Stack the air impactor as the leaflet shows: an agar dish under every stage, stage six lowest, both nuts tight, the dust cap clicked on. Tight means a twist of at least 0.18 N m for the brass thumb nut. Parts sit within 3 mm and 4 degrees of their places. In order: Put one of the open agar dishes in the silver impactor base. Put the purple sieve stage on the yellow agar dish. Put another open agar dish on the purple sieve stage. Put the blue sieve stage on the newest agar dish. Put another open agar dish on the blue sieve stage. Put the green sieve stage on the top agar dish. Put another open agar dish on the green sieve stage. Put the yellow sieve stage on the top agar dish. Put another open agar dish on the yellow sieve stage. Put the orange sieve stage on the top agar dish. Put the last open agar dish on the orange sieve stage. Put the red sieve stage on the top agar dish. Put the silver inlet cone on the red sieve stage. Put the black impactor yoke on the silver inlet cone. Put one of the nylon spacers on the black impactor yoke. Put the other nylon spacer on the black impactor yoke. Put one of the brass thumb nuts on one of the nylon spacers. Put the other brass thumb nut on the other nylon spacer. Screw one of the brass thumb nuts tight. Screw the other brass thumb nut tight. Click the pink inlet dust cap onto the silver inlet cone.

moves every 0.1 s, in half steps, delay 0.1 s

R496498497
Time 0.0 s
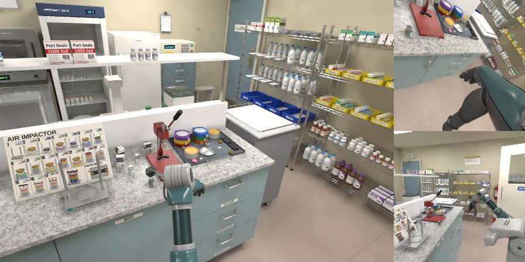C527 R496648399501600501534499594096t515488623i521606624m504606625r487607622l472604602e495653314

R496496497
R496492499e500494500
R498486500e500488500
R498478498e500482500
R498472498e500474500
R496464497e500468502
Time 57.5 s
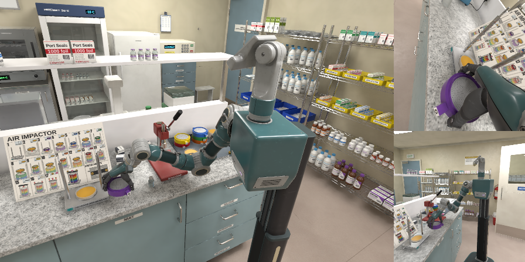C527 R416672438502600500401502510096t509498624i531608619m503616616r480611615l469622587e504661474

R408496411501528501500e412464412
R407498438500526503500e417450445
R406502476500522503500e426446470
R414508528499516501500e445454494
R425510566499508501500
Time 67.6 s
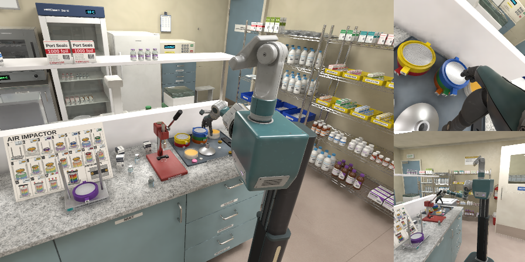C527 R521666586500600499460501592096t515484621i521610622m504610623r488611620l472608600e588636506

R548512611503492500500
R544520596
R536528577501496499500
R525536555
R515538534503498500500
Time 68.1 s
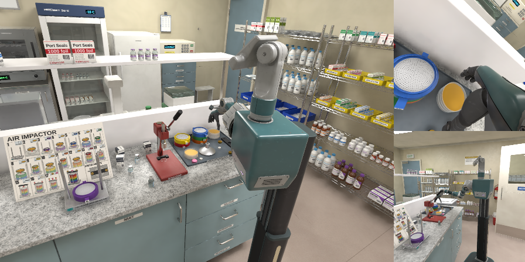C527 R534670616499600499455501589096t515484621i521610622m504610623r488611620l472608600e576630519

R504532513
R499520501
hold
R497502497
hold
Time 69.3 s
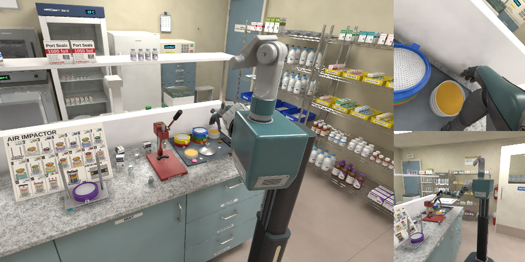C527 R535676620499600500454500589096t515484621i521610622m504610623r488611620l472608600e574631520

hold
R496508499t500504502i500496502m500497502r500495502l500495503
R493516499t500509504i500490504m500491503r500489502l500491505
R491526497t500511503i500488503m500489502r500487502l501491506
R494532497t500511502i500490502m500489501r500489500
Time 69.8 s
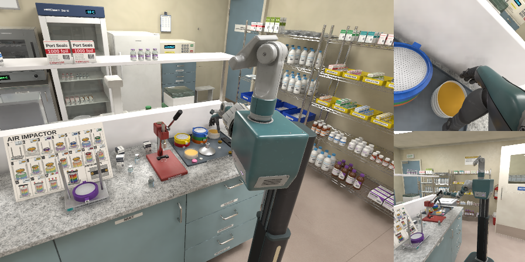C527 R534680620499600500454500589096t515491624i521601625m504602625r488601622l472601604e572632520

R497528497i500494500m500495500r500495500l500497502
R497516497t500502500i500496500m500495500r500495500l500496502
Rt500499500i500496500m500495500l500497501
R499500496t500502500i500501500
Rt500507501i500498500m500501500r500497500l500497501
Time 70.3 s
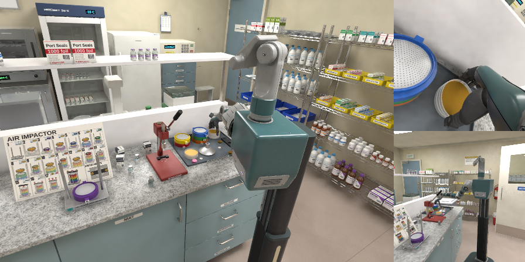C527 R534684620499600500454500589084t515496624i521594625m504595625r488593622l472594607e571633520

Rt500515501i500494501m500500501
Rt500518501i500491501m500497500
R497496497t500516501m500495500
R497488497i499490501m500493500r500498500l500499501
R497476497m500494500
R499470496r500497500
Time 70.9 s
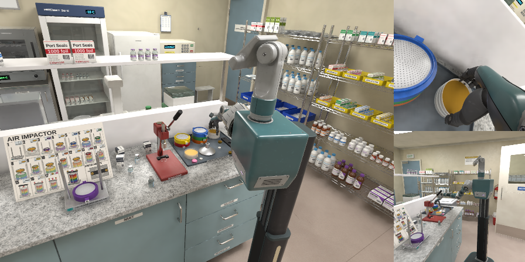C527 R534684620499600500454500589080t515500625i521595625m504596625r488591622l472592608e571633520

R500474494
R500484497
hold
R497498497
hold
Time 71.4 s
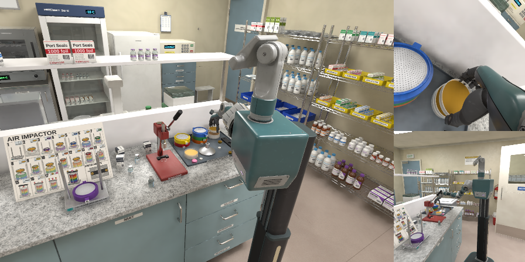C527 R534679620499600500454500589080t515500625i521594626m504595625r487590622l472591608e572631520

R497496494
R498486493
R494472486
R485458463
R472452437
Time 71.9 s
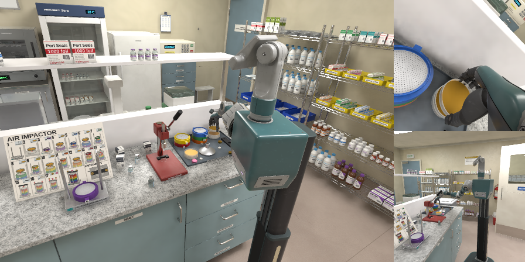C527 R533676619499600500454500589080t515500625i521594626m504595625r487590622l472591608e574631520

R460452409499502499500
R452460389499502499500
R446470378
R444480376499502501500
R442488376
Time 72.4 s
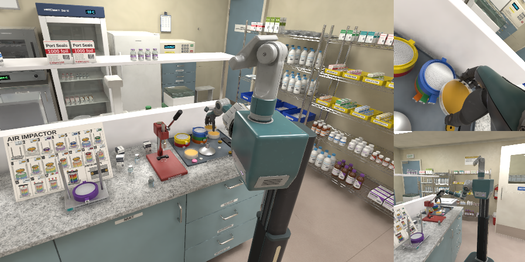C527 R524665595500600501455499590080t515500625i521594626m504595625r487590622l472591608e584637509

R442492376497502500500
R440498375
R440504375
R439510376499500499500
R437514378e483524483
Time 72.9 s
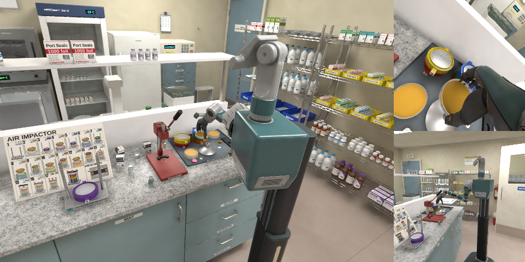C527 R509664563500600501457499590080t515500625i521594626m504595625r487590622l472591608e586645499

R437518378e477526486
R439520379e470528488
R437520381
R433518382499496499500
R430518385499494499500
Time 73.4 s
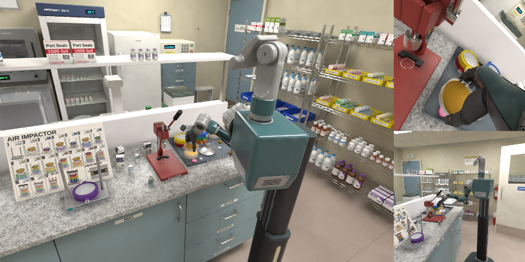C527 R492669529500600501458499591080t515500625i521594626m504595625r487590622l472591608e577654494

R426516387500492500500
R423514389499488501500e421528504
R419510391497486500500e411526503
R415508395499482499500
R411506399500480500500
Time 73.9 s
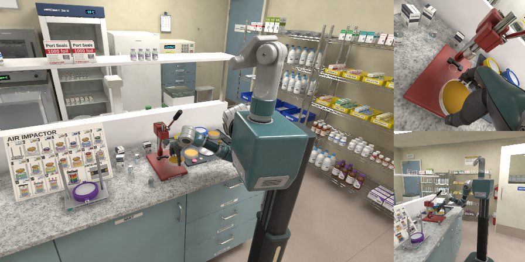C527 R474672502500600500450500587080t515500625i521594626m504595625r487590622l472591608e560661494

R408502402500478500500
R407500404497476500500
R405498405497476500500
R405498405499478501500e399502463
R408494405499482501500
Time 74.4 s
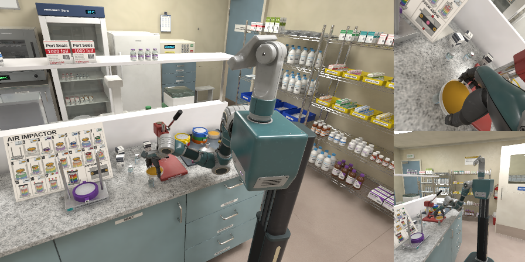C527 R446673475501600500433500574080t515500625i521594626m504595625r487590622l472591608e526665485

R409494404499486501500
R411492402499488501500
R412492401499490501500
R414490399t499515501m501495500
R415488398
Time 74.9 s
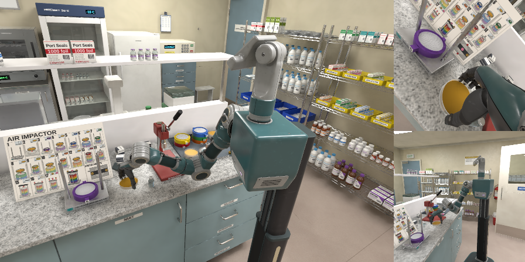C527 R421672449501600500425500566080t515500625i521594626m504595625r487590622l472591608e501662467

R414486402e420458422
R410488412500502503500e423448428
R406490439
R408494472499502501500
R415500521
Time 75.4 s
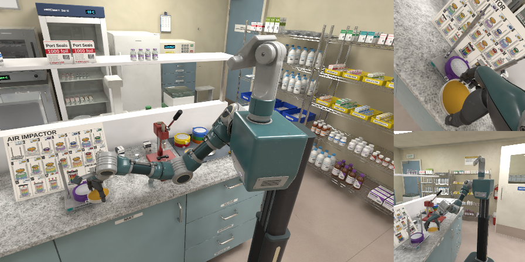C527 R399669429500600501426500567080t514500625i521594626m504595625r487590622l472591608e485651451

R426504562
R440510584
R453514583499502501500
R467520566
R477522550
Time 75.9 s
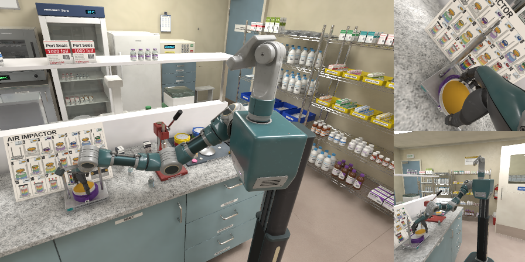C527 R379670443501600500426500567080t514500625i521594626m504595625r487590622l472591608e475641454

R489522528
R496516513
R501510504t501515501m500495500
R503502500
hold
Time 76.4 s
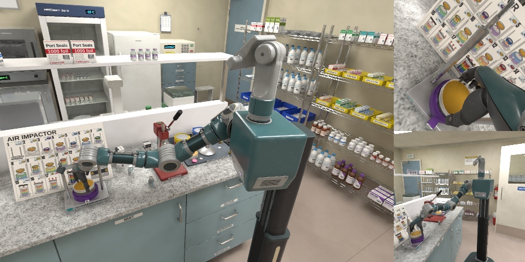C527 R375675451500600500426500568080t515500625i521594626m504595625r487590622l472591608e474640456

hold
hold
R504498499
R507498501
R507498501
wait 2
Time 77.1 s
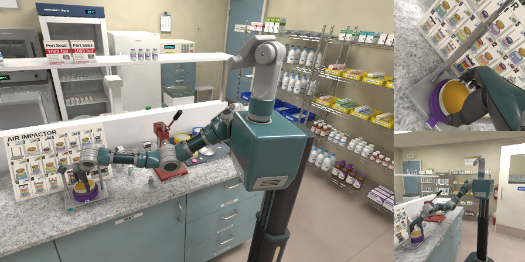C527 R376675451500600500426500568080t515500625i521594626m504595625r487590622l472591608e475640457

hold
R503500497
R503504497
R501506499
R501506499
R501506499
R504506499
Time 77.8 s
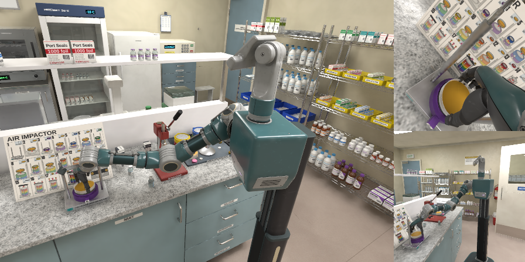C527 R376677451500600500426500568080t515500625i521594626m504595625r487590622l472591608e475640456

R504506499
R504506499
R503506500
R503506500
R504498499
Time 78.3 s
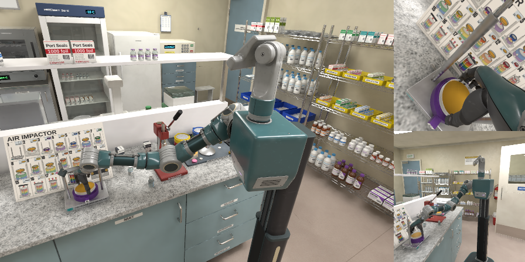C527 R376679451500600500426500568080t515500625i521594626m504595625r487590622l472591608e475641456

hold
hold
R501498499
hold
hold
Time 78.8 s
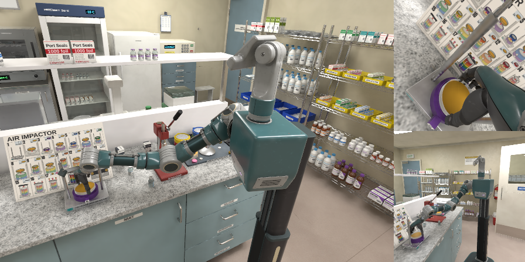C527 R376679451500600500426500568080t515500625i521594626m504595625r487590622l472591608e475641456

Rt501512501i500493501m500496500
Rt500505500i500497500m500499500r500499500
Rt500499500i500501500m500501500r500501500
Ri500501500r500502500l500501500
Rt500498500i500502500m500502500r500503500l500502499
Rt500498500i500502500m500503500r500503500l500503499
Rt500495500i500505500m500506500r500506500l500506497
Rt500490498i500510498m500510499r500516499l499514493
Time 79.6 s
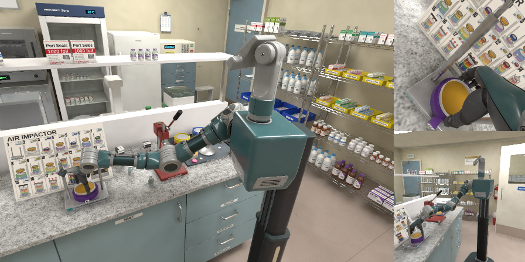C527 R376679451500600500426500568086t515497625i521597625m504598625r487593622l473591608e475641456

Rt500485494i500514495m500514496r500519496l499518490
Rt500484492i500517491m500516492r500519493l499520487
Rt500482490i500517489m500514491r500516491l499518486
Rt498486491i500512491m500513490r500510493l499511490
Ri500509493m500509493r500508494
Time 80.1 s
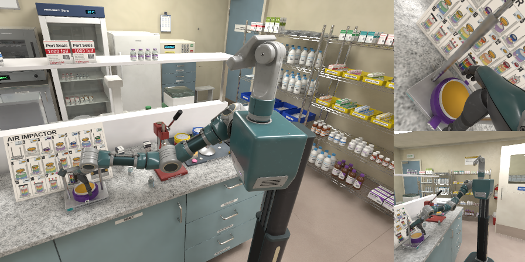C527 R376679451500600500426500568096t515477617i521617617m504617618r487618615l472615595e475641456

Rt500496496r500506495l499504496
Rr500504497
hold
R504496499
R506486497
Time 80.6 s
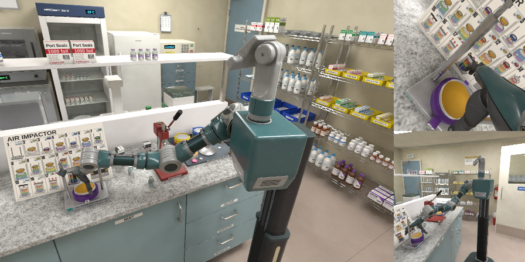C527 R376679451500600500426500568096t515467610i521626610m504626611r487627608l470622588e475641456

R507472493
R517454471
R530444446
R550454417
R565470399500498500500
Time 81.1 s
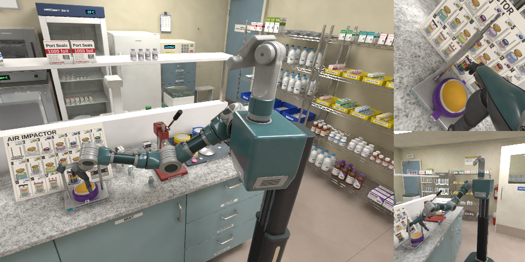C527 R379670445500600500426500568096t515467610i521626610m504626611r487627608l470622587e475641454

R581482411500488500500
R591484444501476499500
R602484496500458497500e551548571
R609480539499444499500e560542622
R609482575499438499500e571534639
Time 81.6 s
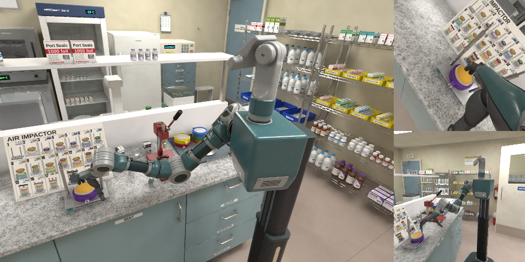C527 R403664429499600500413499549096t515467610i521626610m504626611r487627608l470622587e489654463

R606484589499438499500e581522635
R602488593500444497500e590510632
R602494593500450497500
R603504592499456499500
R605512590499460499500
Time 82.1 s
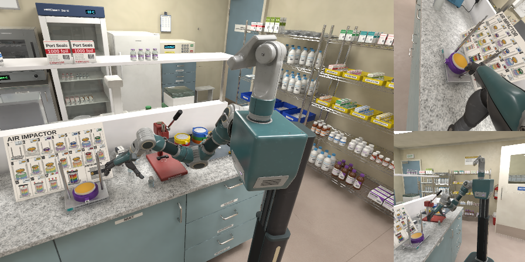C527 R427661450500600500400500505096t515467610i521626610m504626611r487627608l470622587e509657490

R605518588499468499500
R603524586500474500500e649472564
R603528586501480499500e655472539
R602530588501486499500e654470516
R598528592501492499500e647468498
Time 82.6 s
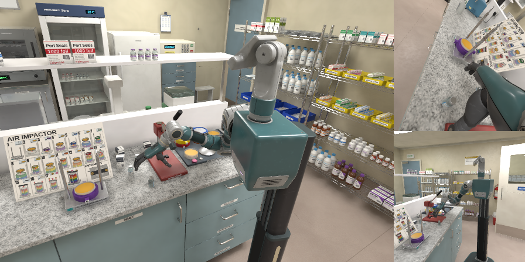C527 R455666474500600500403500476096t515467610i521626610m504626611r487627608l470622587e547651510

R593524596501496499500e634468482
R588520602e613476467
R584516606501504499500e594478463
R577510611501510499500
R571506614501514499500
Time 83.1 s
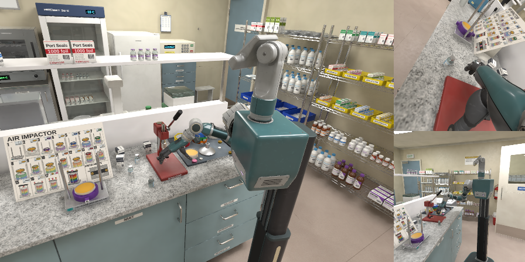C527 R479672500500600500404500473096t515467610i521626610m504626611r487627608l470622587e580644504

R564502618501516499500
R558496621501518499500
R554490622501518499500e506494503
R548488622501518499500e493498510
R541484624500516500500
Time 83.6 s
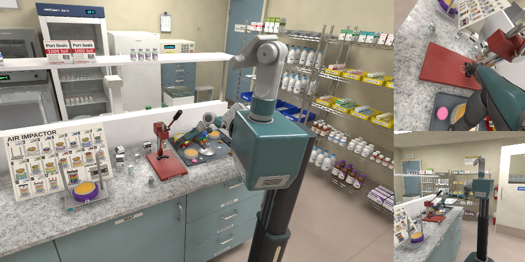C527 R498672536501600500401501489096t515467610i521626610m504626611r487627608l470622587e590639502

R536480627501516499500
R532476628501514499500
R527474627501514499500e450488549
R523476626501512499500e439490552
R520480623501512499500
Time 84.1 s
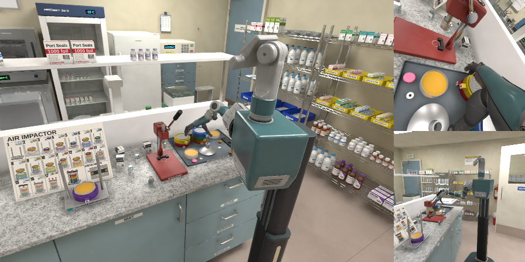C527 R507666570501600499400501503096t515467610i521626610m504626611r487627608l470622587e581634513

R519488613501512499500
R517500597503510497500
R514516572503508497500
R508528549
R503530525
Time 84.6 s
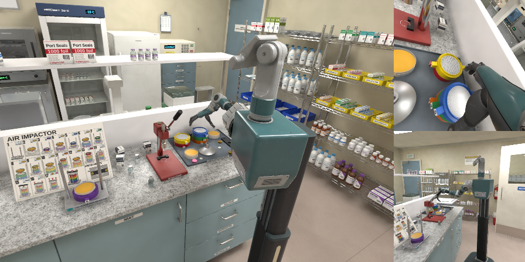C527 R511666595501600499401501511096t515467610i521626610m504626611r487627608l470622587e571627523

R500522508503502500500
R499512499
hold
hold
hold
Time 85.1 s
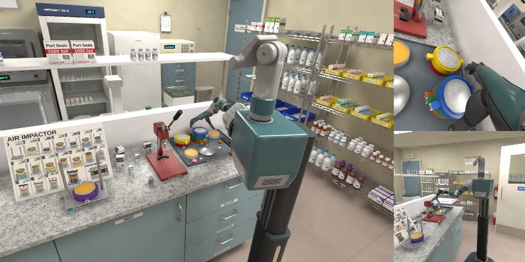C527 R512671599501600500401501512096t515467610i521626610m504626611r487627608l470622587e568627524

hold
hold
R496500496
hold
R496498496
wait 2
R497508497
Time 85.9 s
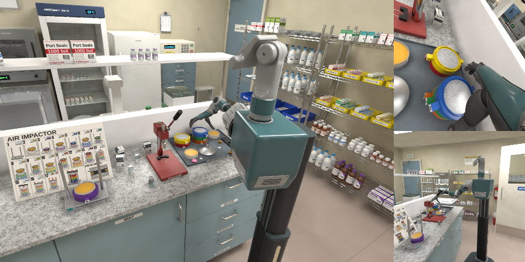C527 R511671599501600500401501512096t515467610i521626610m504626611r487627608l470622587e568627524

R497520497
R497532497
R497538497
R497530497
R497518497
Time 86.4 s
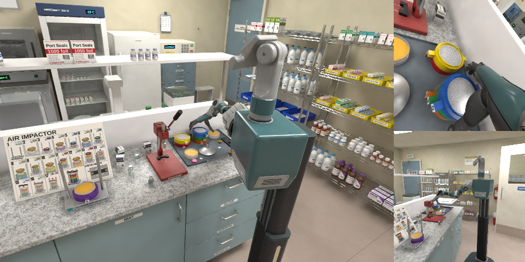C527 R511677599501600500401501512096t515467610i521626610m504626611r487627608l470622587e566629524

hold
R500500497
hold
hold
Rt502503504i501498502m500499502r499499502
Rt503508506i502498502m500498502r498495503
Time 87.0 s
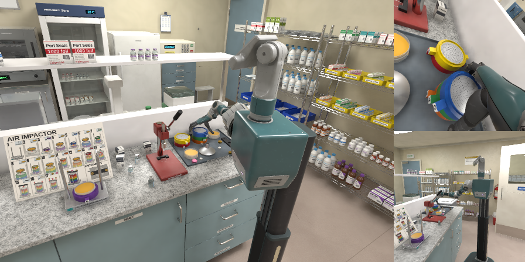C527 R511680600501600500401501512096t515468611i521626610m504626612r487627609l470622587e566630524

Rt503508506i502495503m499496502r497495503
Rt503508505i503496503m498498502r497495503
Rt503511506i503495503m498495502r497495502
Rt501511506i503495503m500495502r497495502
Rt499512505i503495502m502495502r497495502
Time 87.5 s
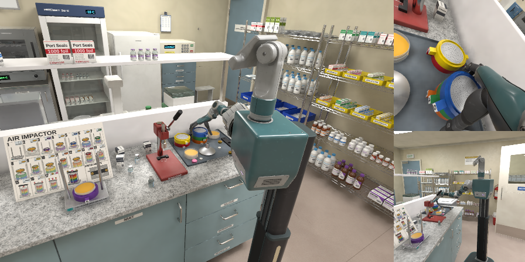C527 R511680600501600500401501512096t520480620i525620615m502621615r483619613l470622587e566630524

Rt497512504i503495502m502495501r497495502
Rt494513503i502495502m501495501r498495502
Rt496513503i502495502m501495501r498495502
Rt497513502i502495502m501495501r499495502
Rt498513502i502495502r499495502
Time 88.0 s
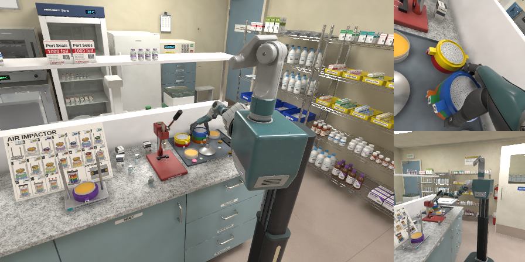C527 R511679600501600500401501512096t515496625i529613618m504617616r481613615l469622588e566630524

Rt496513501m501495501r499495502
Rt493514501i501495502r498495501
R499496496t494513501
R499494496t496510501m501496501r499495501
R500492497
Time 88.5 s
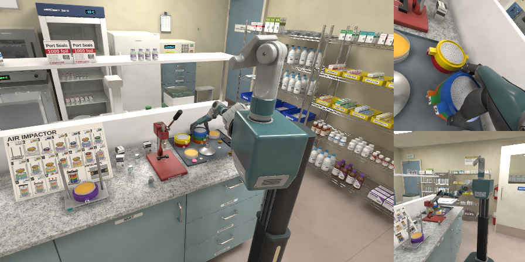C527 R511679599501600500401501512096t510500625i532611619m504617616r480612615l469622588e566630524

R500490497
R499486496
R497478494
R497468489500498500500
R495454465500496500500
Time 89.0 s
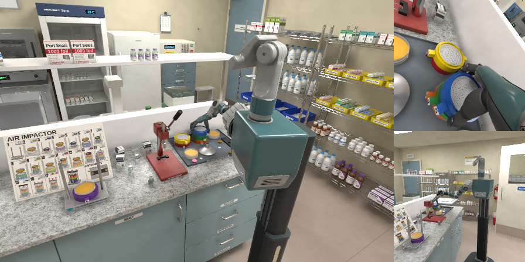C527 R511676599501600500401501512096t509499625i532610619m504617616r480612615l469622588e566629524

R492446436500492500500
R487458401500488500500
R483480377500486500500e553528454
R480500366499486499500e550530448
R478510365497484500500
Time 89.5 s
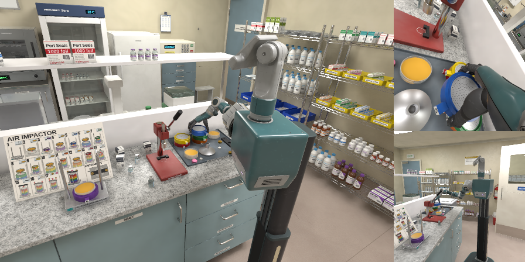C527 R508667573502600501400502501096t509499625i532610619m505617616r480612615l469622587e581635513

R474514366499484501500
R468514366499484501500
R460512366497484500500
R454512369497484500500
R447508373499486501500
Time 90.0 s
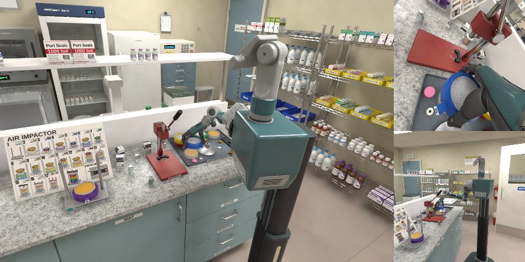C527 R500671542502600501401502488096t509499625i532610619m505617616r480612615l469622587e587641502

R440506375499486501500
R435502378500486500500
R430500382499488499500
R423500387499492501500
R418500389499494501500
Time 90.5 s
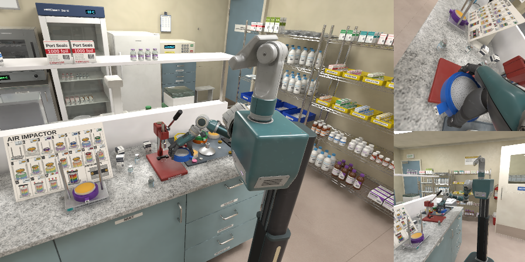C527 R482672507502600501403502477096t509499625i532610619m504617616r480612615l469622588e580648500

R412498392500498500500
R411498397500502500500e401538510
R407498401499506501500e388540497
R402496402499510501500e381536488
R402494405501512501500e375532476
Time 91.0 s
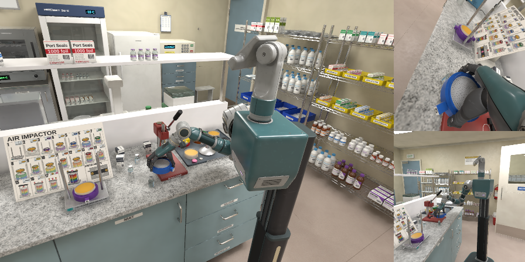C527 R457672481502600500402502480096t509499625i532610619m505617616r480612615l469622587e552657502

R402494405501514501500
R404494404499516501500
R407492404499518501500
R409492401501520501500
R411490399501522501500
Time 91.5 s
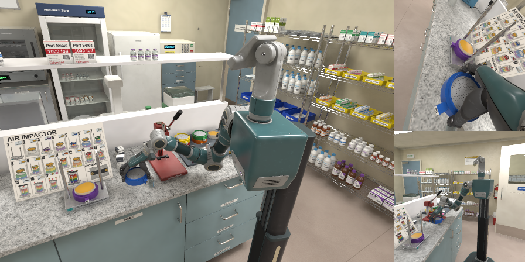C527 R434671459502600500400502494096t509499625i532610619m505617616r480612615l469622587e526663491

R414488397500524503500
R414488397500526503500
R414488399500528500500
R411488408500528500500e408458425
R407490432500526503500e409440462
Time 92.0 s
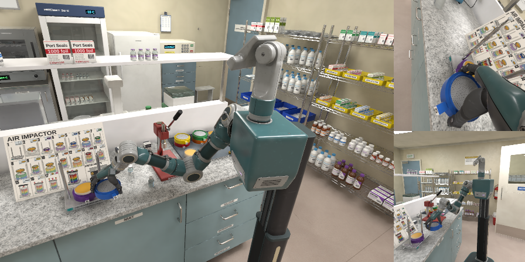C527 R409669432503600500402503518096t509499625i532610619m505617616r480612615l469622587e499660466

R406494470500524503500e419436483
R413498521499516501500e441446501
R424504560499510501500
R440508581
R453512583
